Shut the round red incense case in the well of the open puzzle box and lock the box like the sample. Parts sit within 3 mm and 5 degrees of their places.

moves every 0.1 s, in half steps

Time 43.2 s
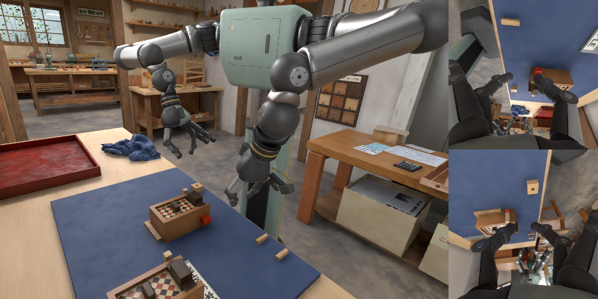C521 R471577431532590471578492563026t500477645i523603629m500521646r477603629e403511509 L513583376479594528423502436035t500527645i523399630m500474646r477398630e593486378

hold
hold
hold
hold
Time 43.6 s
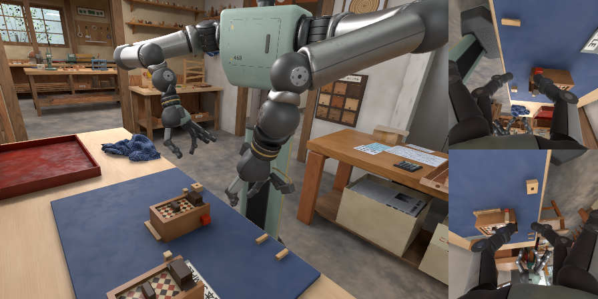C521 R472577431532590471578492563026t500478645i523603629m500521646r477603629e403511508 L514582376479594528423502436035t500527645i523397629m500474646r477397629e593486378

hold
L500500502
hold
hold
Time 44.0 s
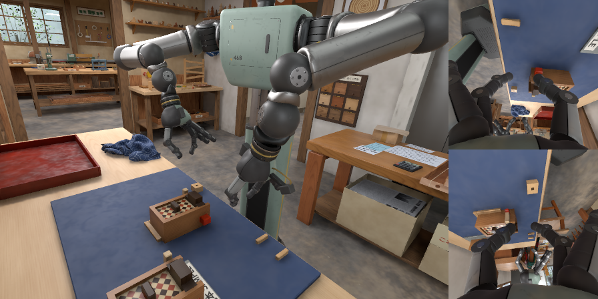C521 R472577431532590471577492563026t500478645i523603629m500521646r477603629e403511508 L513583376479594528423502436035t500527645i523397629m500474646r477397629e593486378

L500498502
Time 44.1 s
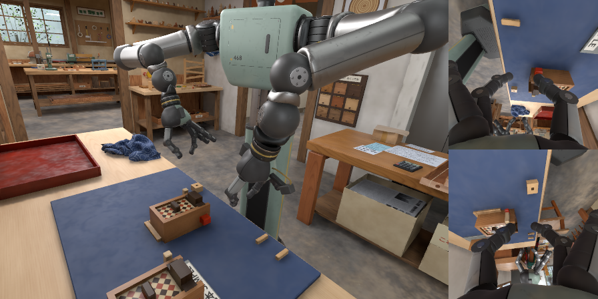C521 R472577431532590471577492563026t500478645i523603629m500521646r477603629e403511508 L513583376479594528423502436035t500527645i523397629m500474646r477397629e593486378

done
